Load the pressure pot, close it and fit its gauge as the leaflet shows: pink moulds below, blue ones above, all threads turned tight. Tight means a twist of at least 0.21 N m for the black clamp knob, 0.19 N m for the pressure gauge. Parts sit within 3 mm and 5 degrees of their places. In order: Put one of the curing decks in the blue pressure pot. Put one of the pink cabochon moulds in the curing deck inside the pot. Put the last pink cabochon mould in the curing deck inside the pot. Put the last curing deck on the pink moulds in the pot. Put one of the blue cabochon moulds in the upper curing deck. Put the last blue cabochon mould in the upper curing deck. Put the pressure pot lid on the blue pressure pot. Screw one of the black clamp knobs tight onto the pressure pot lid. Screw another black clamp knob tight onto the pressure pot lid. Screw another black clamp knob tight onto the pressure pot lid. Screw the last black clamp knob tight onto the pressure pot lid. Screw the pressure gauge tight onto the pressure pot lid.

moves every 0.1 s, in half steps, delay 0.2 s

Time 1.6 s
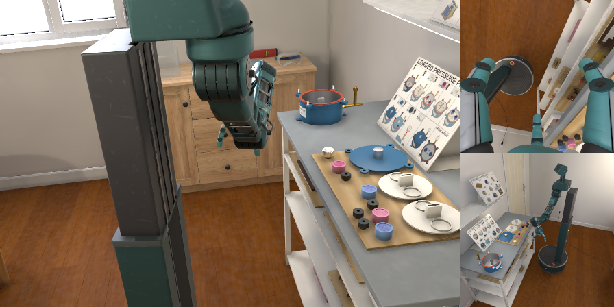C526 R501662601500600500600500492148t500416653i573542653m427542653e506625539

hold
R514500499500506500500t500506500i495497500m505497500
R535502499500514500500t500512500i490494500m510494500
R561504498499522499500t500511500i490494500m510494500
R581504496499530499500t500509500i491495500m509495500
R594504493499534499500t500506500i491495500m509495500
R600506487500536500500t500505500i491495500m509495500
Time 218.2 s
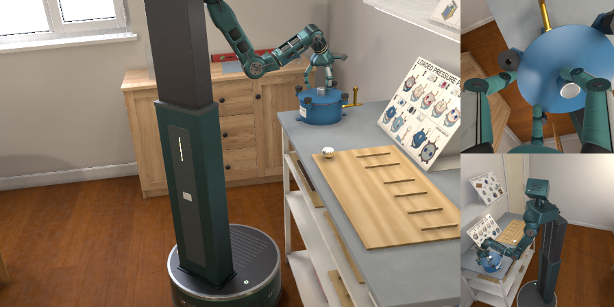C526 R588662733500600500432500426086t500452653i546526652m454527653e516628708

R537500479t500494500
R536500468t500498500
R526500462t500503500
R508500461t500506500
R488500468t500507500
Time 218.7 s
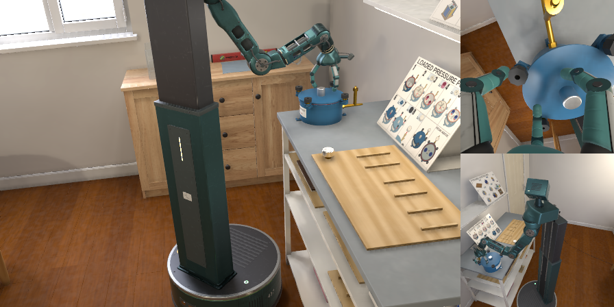C526 R595662732500600500434500425094t500440652i546526652m454527653e522625708

R475500477t500508500
R467500489t500509500
R463500505t500509500
R460500521
R464502532
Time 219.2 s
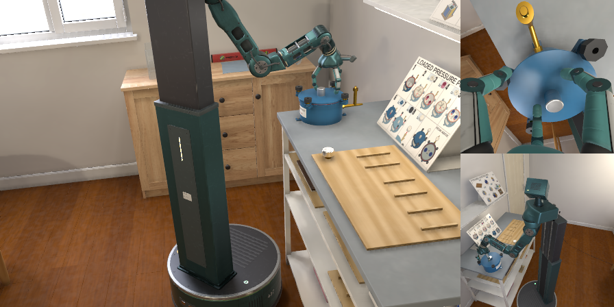C526 R594662724500600500432500427091t500445652i546526652m454527653e520626705

R477502535t500497500
R495502536t500495500
R513502528t500493500
R524500518
R529500510t500492501
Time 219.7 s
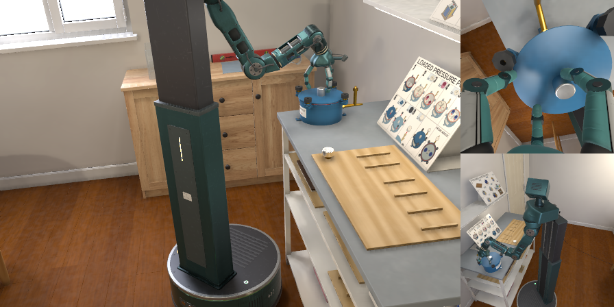C526 R587662731500600500432500426086t500452652i546526652m454527653e515628707

R535500496t500491501
R540500482t500491501
R538502467
R525502463t500501500
R505500464t500504500
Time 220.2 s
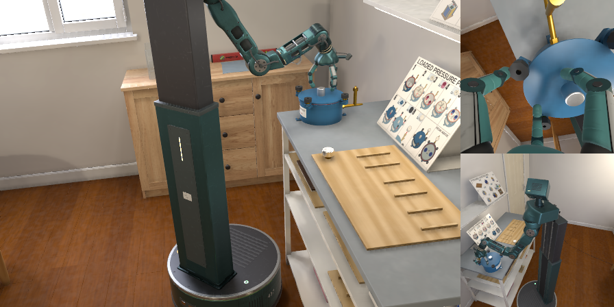C526 R593662733500600500434500425093t500442653i546526652m454527653e521626708

R487498470t500506500
R475500477t500507500
R468500488t500509500
R465500504t500510500
R460502521t500508499
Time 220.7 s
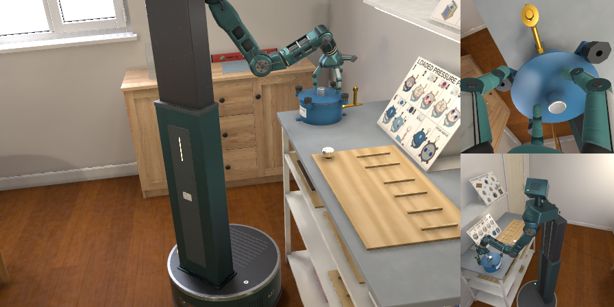C526 R595662725500600500432500427094t500440653i546526652m454527653e521626705

R462502533
R474502538t500498500
R495502536t500495501
R512502529t500494501
R524500518t500494500
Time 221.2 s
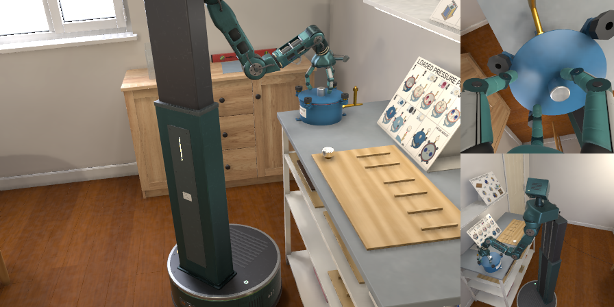C526 R587662729500600500432500427085t500453652i546526652m454527653e515629707

R529500510t500492500
R535500496t500492500
R539500483t500492500
R539500468
R526500462
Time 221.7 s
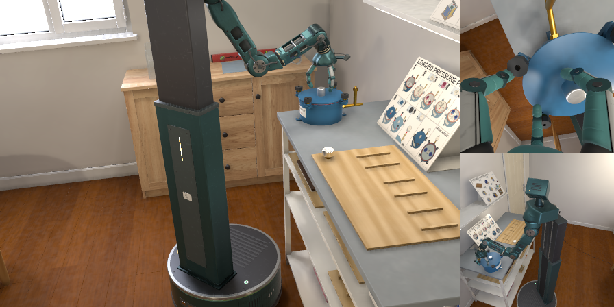C526 R591662734499600500434499425090t500446652i546526652m454527653e519626709

R505500461t500504501
R487498470t500506501
R475498477t500508501
R468500488t500510500
R463502502t500511500
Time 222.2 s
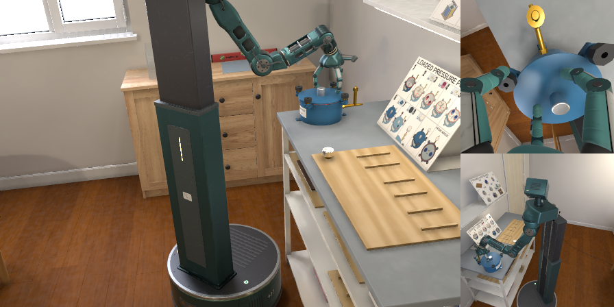C526 R596662726500600500433500426095t500439652i546526652m454527653e522625706

R460502521
R461502532t500504500
R475502537t500498500
R495502536t500496500
R513502528t500495500
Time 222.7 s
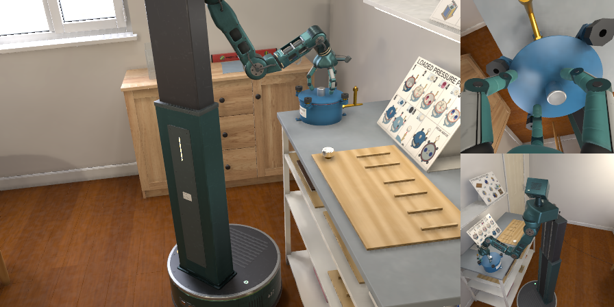C526 R589662727500600500432500427085t500454652i546526652m454527653e516628706

R524500521t500493500
R525500514t500492500
R517500507t500491500
hold
R504500498t500496501
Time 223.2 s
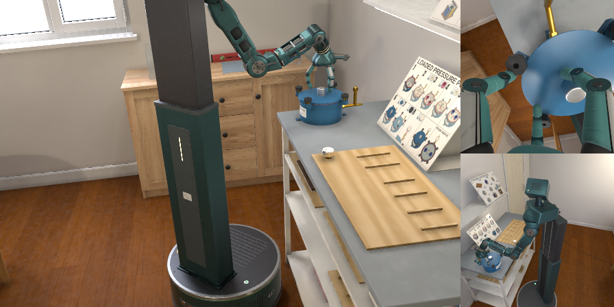C526 R590662734499600500433499426087t500450652i546526652m454527653e518627709

hold
hold
R515500492t500501500
R529500485
R535500475t500503500
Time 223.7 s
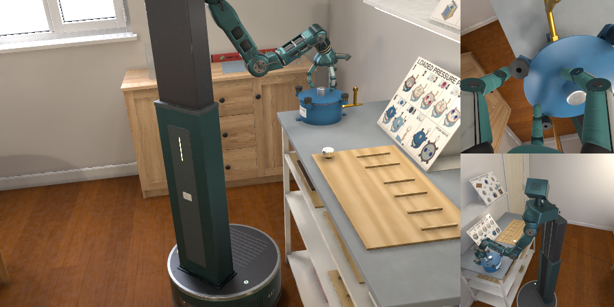C526 R591662734500600500433500426092t500443653i546526652m454527653e519627709

R528500466
R510500461t500505499
R491500462t500506499
R477500472t500506499
R468500482
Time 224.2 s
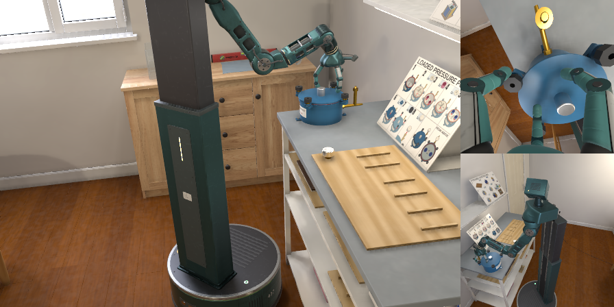C526 R597662728500600500433500426092t500443653i546526652m454527653e523625707

R463500499t500506500
R461500514
R465500528
R472500534t500498501
R489500536t500497501
